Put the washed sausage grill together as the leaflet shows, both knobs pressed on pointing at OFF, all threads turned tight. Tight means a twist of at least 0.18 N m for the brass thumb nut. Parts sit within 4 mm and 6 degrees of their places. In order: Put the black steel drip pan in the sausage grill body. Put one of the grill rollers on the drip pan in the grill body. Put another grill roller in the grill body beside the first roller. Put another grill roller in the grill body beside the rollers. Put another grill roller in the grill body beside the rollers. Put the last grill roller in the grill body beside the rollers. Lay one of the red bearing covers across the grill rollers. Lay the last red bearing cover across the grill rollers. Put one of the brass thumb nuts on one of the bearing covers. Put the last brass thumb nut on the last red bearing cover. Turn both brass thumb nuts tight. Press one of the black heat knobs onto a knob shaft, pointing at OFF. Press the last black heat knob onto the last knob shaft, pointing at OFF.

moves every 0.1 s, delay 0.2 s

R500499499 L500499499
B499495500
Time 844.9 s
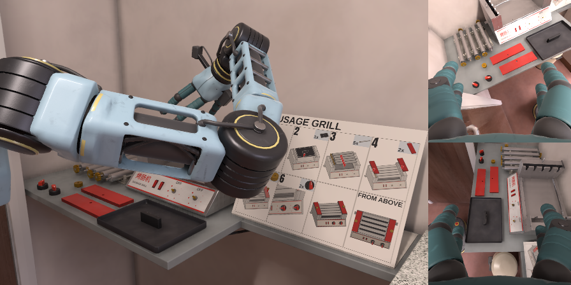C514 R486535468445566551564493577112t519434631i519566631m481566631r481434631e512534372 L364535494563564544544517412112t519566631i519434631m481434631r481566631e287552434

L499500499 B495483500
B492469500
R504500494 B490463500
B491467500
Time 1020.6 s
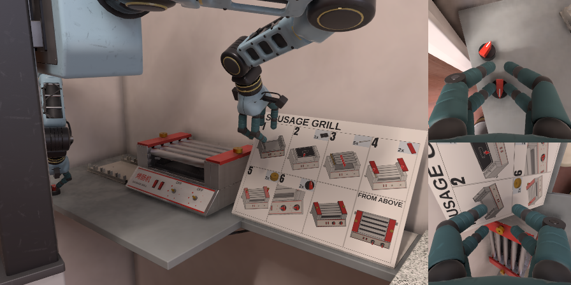C514 R530550485527583549444555437033t519476631i519525631m481525631r481475631e546480393 L371600531464574556584501554008t519512631i519488631m481488631r481513631e374498543

Lt500496500i500504500m500501500r500499500
Lt500492495i500513493m500515493r500486493
Lt500481487i500529479m500532480r500468481
Lt500486491i500523485m500526486r500475486
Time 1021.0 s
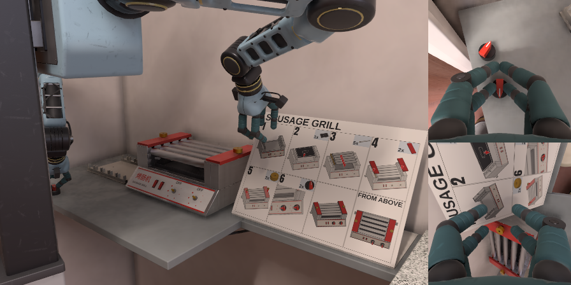C514 R530550485527583548444555437033t519476631i519525631m481525631r481475631e546480393 L371600531464574556584501554000t519507632i519493632m481488631r481513631e374498543

Lt500493496i500513493m500515493r500485493
Lt500501500i500502498m500506498r500495498
Lt500502500i500500499m500504499r500496499
Li500500499
L500494498m500505498
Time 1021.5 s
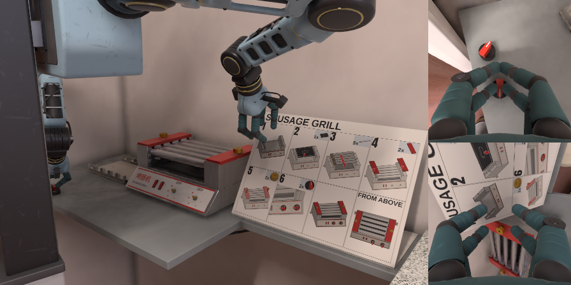C514 R530550485527583548444555437033t519476631i519525631m481525631r481475631e546480393 L371600531464574556584501554000t519507630i519494630m481490631r481512631e374498543

L500484498500499499500t500494497i500510495m500514494r500486494
L504476497501497495500t500481489i500528481m500533479r500467480
L511474494502492489500t500477485i500533474m500538472r500461472
L526476487503487482500t500483490i500525482m500531480r500469480
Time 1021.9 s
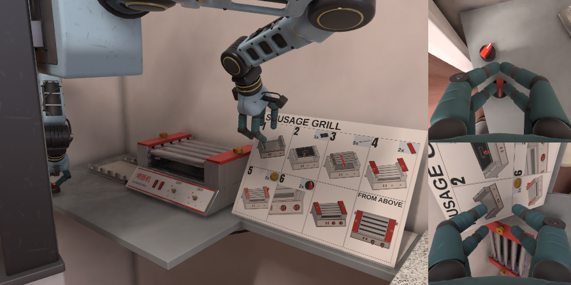C514 R530550485527583548444555437033t519476631i519525631m481525631r481475631e546480393 L371597530464575556584500554000t519507629i519495629m481490631r481512631e373497543

L543480479504483475500t500490495i500516490m500523488r500477488
L559485472504480470500t500497499i500507496m500514494r500486494
L569491468503478468500t500504501i500497500m500504498r500496498
L573495467500477467500t500504501i500497500
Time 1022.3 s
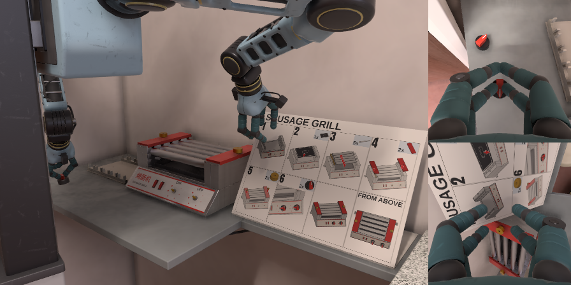C514 R529550485527583548444555437033t519476631i519525631m481525631r481475631e546480393 L381589526472579554573481566000t519506628i519495629m481490631r481511631e371491544

L575498467497476467500
L575499468493474468500t500495498i500508496m500514494r500486494e521527498
L574500470489472470500t500480489i500527482m500533479r500467480
L573501471485471472500t500470478i500539464m500545460r500455461
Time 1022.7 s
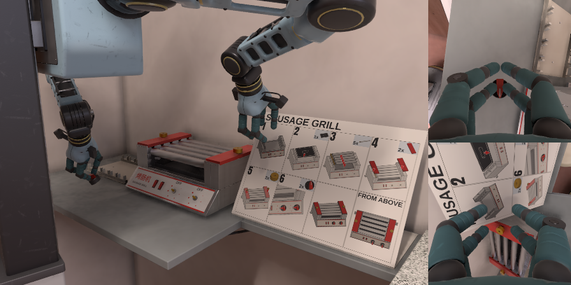C514 R530550485527583548444555437033t519476631i519525631m481525631r481475631e546480393 L406588516489586550541459581001t519509629i519493629m481489631r481512631e375499543

L572501471482470474500t500473480i500536466m500544461r500456462
L571501470480468478500t500479486i500530475m500538470r500462471
L572500468479466482500t500485491i500523483m500532478r500468479
L572500465480464487500t500491495i500515490m500525486r500476486
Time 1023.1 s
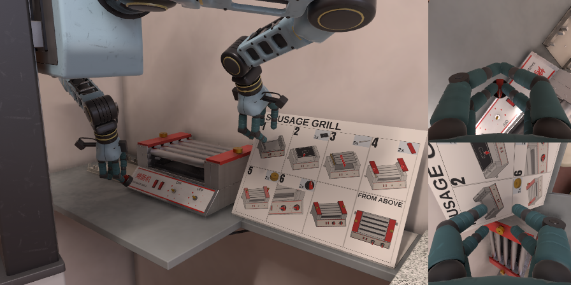C514 R530550485527583548444555437033t519476631i519525631m481525631r481475631e546480393 L431589507503594534498466594000t519505627i519496627m481491631r481510630e383507542

L573500462482463492500t500497498i500506496m500516492r500484492
L572501461484463496500t500504501i500496501m500507497r500494497
L569502462487464499500t500505502i500494503m500504499r500496499
L559504468489467501500i500494502m500504498
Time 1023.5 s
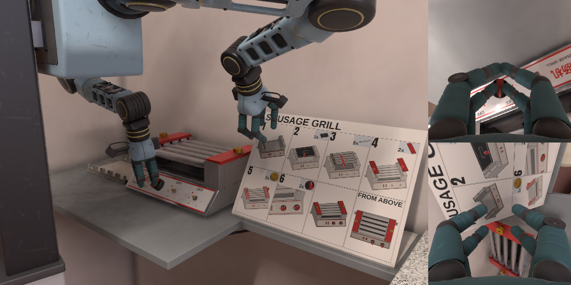C514 R530550485527583548444555437033t519476631i519525631m481525631r481475631e546480393 L456589496507598516456489589000t519507628i519496627m481490631r481511631e394518538

L544506478492473501500t500496498i500506497m500513494r500486494
L527506488494481500500t500480489i500527482m500532479r500467479
Lt500470479i500540464m500544461r500455461
Lt500474482i500535468
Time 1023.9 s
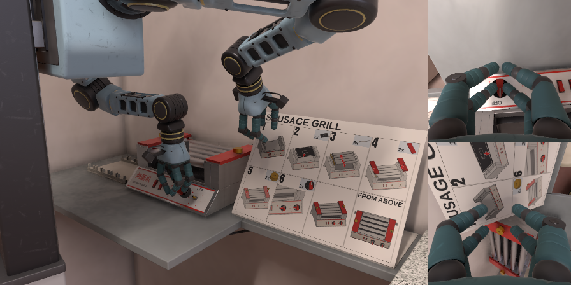C514 R530550485527583549444555437033t519476631i519525631m481525631r481475631e546480393 L475591487502600506427498568000t519508628i519494627m481490631r481512631e409529527

Lt500480487i500528477m500538470r500462471
L499500500t500486492i500521485m500532479r500468480
Lt500492495i500513491m500525486r500476486
Lt500498499i500504497m500516492r500484492
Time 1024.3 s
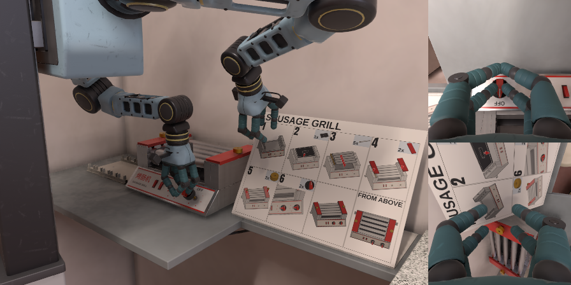C514 R530550485527583549444555437033t519476631i519525631m481525631r481475631e546480393 L477591487503600504423500564000t519506627i519497626m481491630r481510630e411531525

Lt500504502i500495502m500507498r500494498
L499500500t500506503i500492504m500504499r500496499
Li500493503
L499500501t500496498i500505497m500514493r500486494
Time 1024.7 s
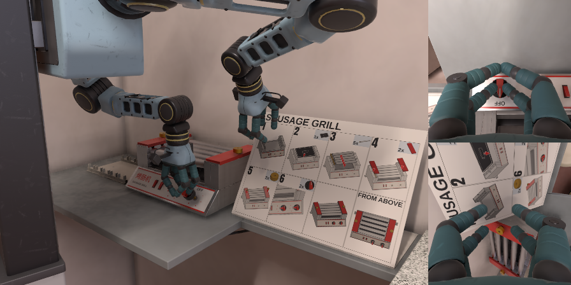C514 R530550485527583549444555437033t519476631i519525631m481525631r481475631e546480393 L477591487503600504423500564000t519509628i519494627m481490631r481512631e411531525

Lt500480489i500527482m500533479r500467480
L499500500t500469478i500541464m500545460r500455461
Lt500475482i500534469m500544461
Lt500481487i500527478m500538470r500461470
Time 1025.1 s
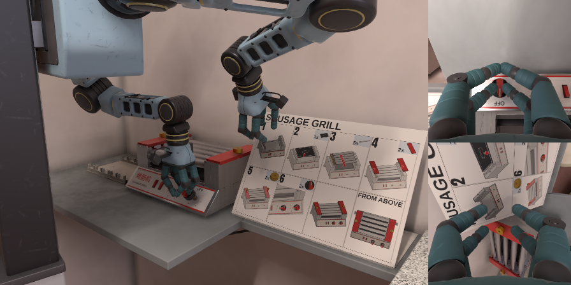C514 R530550485527583549444555437033t519476631i519525631m481525631r481475631e546480393 L477591487503600504423500564000t519506627i519496625m481490631r481511631e411531525

Lt499486492i500520486m500532479r500468479
Lt499492496i500512492m500524486r500475486
Lt500498499i500503498m500516492r500484492
Lt500505502i500494502m500506497r500494497
Lt500506503i500492504m500504499r500496499
L500500500501500499500i500493503m500504498
L501501501503500498500t500492496i500511494m500520490r500480490
L502503501504500497500t500477486i500532477m500537474r500463474
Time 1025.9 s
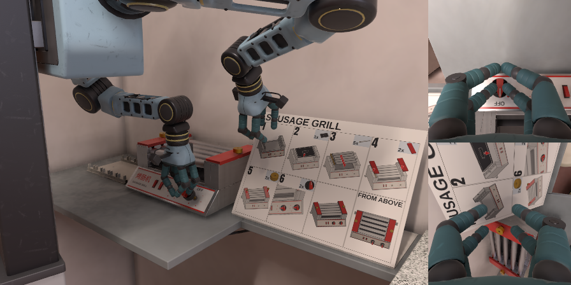C514 R530550485527583549444555437033t519476631i519525631m481525631r481475631e546480393 L477592487503600504423500564001t519510629i519493627m481489631r481512631e411531525

L503504502t500468477i500541462m500546457r500454457
L502504502t500476483i500532472m500543463r500457463
L502504503t500482488i500525480m500537472r500463472
L502504504t500488493i500517488m500530480r500469480
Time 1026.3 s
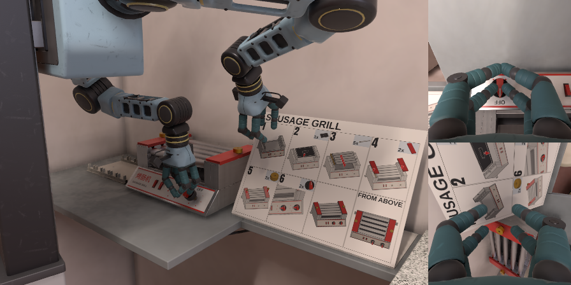C514 R530550485527583549444555437033t519476631i519525631m481525631r481475631e546480393 L478592487505600507423499564000t519506627i519497625m481491630r481511631e411531525

L502504504t500493497i500510494m500523487r500477487
L502504503t500499500i500501499m500514493r500486493
L502504503t500506503i500492504m500504498r500495498
L502504503t500506503i500492504r500496499
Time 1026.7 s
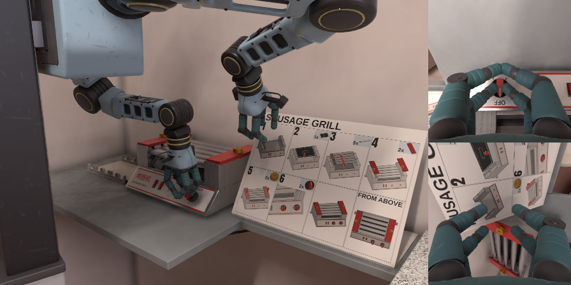C514 R530550485527583549444555437033t519476631i519525631m481525631r481475631e546480393 L479594489505600508423499564000t519507627i519497625m481491631r481511631e411531525

Lt500503501i500495502m500507497r500493497
Lt500486492i500519488m500527484r500473484
Lt500472482i500536470m500542467r500458467
Lt500470478i500539464m500545458r500454458
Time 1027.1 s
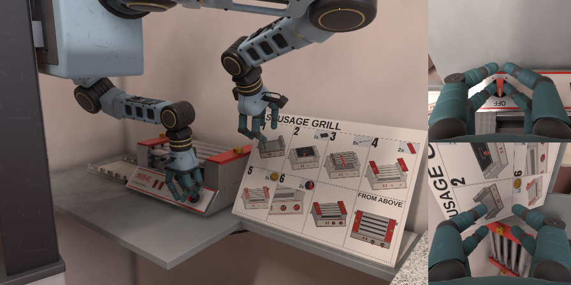C514 R530550485527583549444555437033t519476631i519525631m481525631r481475631e546480393 L480595490505600508423499564006t519512630i519490628m481489631r481512631e412531525

Lt500477484i500531473m500542464r500457464
Lt500482489i500524482m500537473r500463473
Lt500488494i500517489m500530481r500469481
Lt500493497i500509495m500523488r500477488
L500501501t500500501i500501500m500514494r500486494
L501503502t500506503i500491504m500504498r500495498e504498502
L502504503m500504499r500496499
L503505504
